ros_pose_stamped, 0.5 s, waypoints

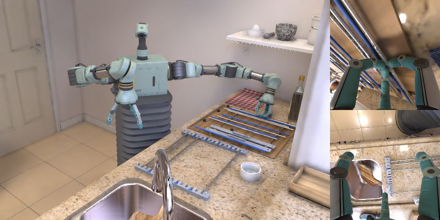R 548 -176 491, 0 0 -100, -5 100 0, 142, tips 0 -82 147, 71 41 147, -71 41 147. L 264 707 273, 29 -37 -88, -54 70 -47, 6, tips 0 18 133, 7 -3 133, -7 -3 133. Base. Camera 1805 -366 1128, -87 25 -42, 27 96 2
right_pose: {position: {x: 0.5478, y: -0.1758, z: 0.4913}, orientation: {x: -0.025, y: 1.000, z: 0.002, w: 0.000}}
right_gripper: {position: 0.1421}
right_thumb: {thumb_x: 0.0000, thumb_y: -0.0818, thumb_z: 0.1467}
right_index: {index_x: 0.0707, index_y: 0.0408, index_z: 0.1467}
right_middle: {middle_x: -0.0707, middle_y: 0.0408, middle_z: 0.1467}
left_pose: {position: {x: 0.2644, y: 0.7068, z: 0.2727}, orientation: {x: -0.316, y: 0.918, z: -0.229, w: 0.078}}
left_gripper: {position: 0.0058}
left_thumb: {thumb_x: 0.0000, thumb_y: 0.0176, thumb_z: 0.1328}
left_index: {index_x: 0.0070, index_y: -0.0032, index_z: 0.1328}
left_middle: {middle_x: -0.0067, middle_y: -0.0030, middle_z: 0.1328}
base: {forward: 0.0000, left: 0.0000, turn_left: 0.000}

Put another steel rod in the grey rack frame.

right_pose: {position: {x: 0.5479, y: -0.1757, z: 0.4913}, orientation: {x: -0.025, y: 1.000, z: 0.002, w: 0.000}}
left_pose: {position: {x: 0.2773, y: 0.6784, z: 0.3144}, orientation: {x: -0.285, y: 0.930, z: -0.223, w: 0.073}}
left_gripper: {position: 0.0000}
left_thumb: {thumb_x: 0.0000, thumb_y: 0.0129, thumb_z: 0.1308}
left_index: {index_x: 0.0025, index_y: -0.0012, index_z: 0.1290}
left_middle: {middle_x: -0.0022, middle_y: -0.0014, middle_z: 0.1290}
base: {forward: 0.0000, left: 0.0002, turn_left: 0.000}
